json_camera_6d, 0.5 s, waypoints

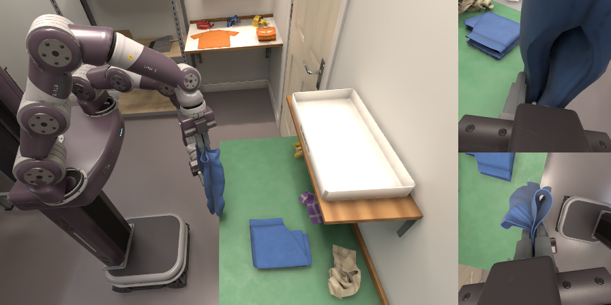R -75 -12 775, 16 80 58, -90 36 -24, 8. L -68 133 964, 39 85 -36, -92 33 -22, 25. Base. Camera 1653, -7 -68 -73
{"right": {"position": [-0.075, -0.012, 0.775], "rotation": [0.400, 0.482, -0.780, -0.902, 0.359, -0.241], "gripper": 0.008}, "left": {"position": [-0.068, 0.133, 0.964], "rotation": [0.064, -0.414, -0.908, -0.917, 0.334, -0.217], "gripper": 0.025}, "base": [0.000, 0.000, 0.000]}

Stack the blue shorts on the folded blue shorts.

{"right": {"position": [-0.075, -0.013, 0.775], "rotation": [0.398, 0.482, -0.780, -0.903, 0.358, -0.240], "gripper": 0.006}, "left": {"position": [-0.068, 0.133, 0.964], "rotation": [0.055, -0.417, -0.907, -0.916, 0.340, -0.212], "gripper": 0.007}, "base": [0.000, 0.000, 0.000]}
